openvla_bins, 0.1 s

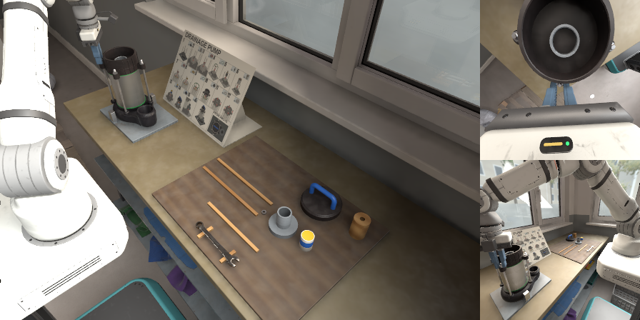R -508 -364 1233, 0 72 69, 13 68 -72, 13. Base. Camera 809, -1 -73 -68

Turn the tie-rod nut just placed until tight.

128 128 129 128 159 158 20 128 128 128
